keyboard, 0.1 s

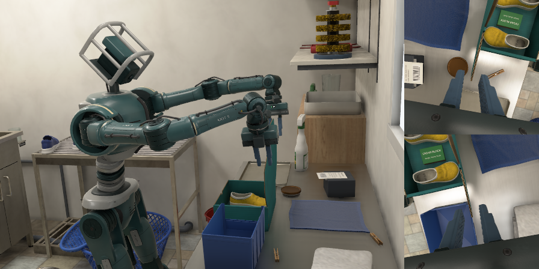R 178 441 1387, 15 96 22, 96 -10 -25, 25. L 275 442 1758, 1 97 -26, -97 8 25, 24. Base. Camera 1598, -1 24 97, 100 6 0

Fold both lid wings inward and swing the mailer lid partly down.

R> f12 w3 i1 j1 x5 L> a1 f12 s4 j1 x5
